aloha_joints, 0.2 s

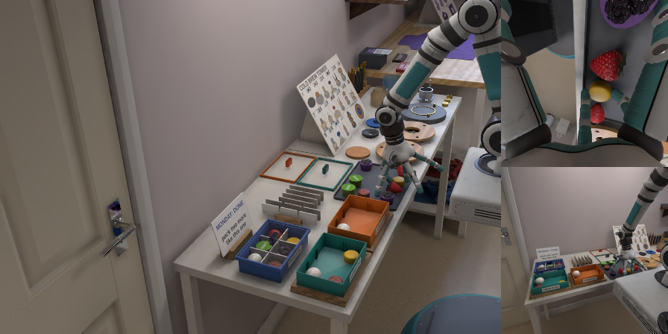R joints 4 12 138 -7 45 53, 342 -42 36, -26 -7 -96, 61 -78 -11, 117, tips 0 -119 127, 112 -36 129, 34 45 147, -13 21 156, -112 -36 129. Torso joints 584. Base. Camera -2 1631 988, 43 -77 -47, -89 -46 -6
[0.071, 0.207, 2.409, -0.126, 0.786, 0.925, 0.74, 0.000, -0.119, 0.127, 0.112, -0.036, 0.129, 0.034, 0.045, 0.147, -0.013, 0.021, 0.156, -0.112, -0.036, 0.129, 0.584, 0.000, 0.000, 0.000]

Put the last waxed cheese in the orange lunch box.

[0.071, 0.207, 2.409, -0.126, 0.786, 0.925, 0.71, 0.000, -0.119, 0.127, 0.112, -0.036, 0.129, 0.028, 0.040, 0.147, -0.012, 0.022, 0.155, -0.112, -0.036, 0.130, 0.584, 0.000, 0.000, 0.000]
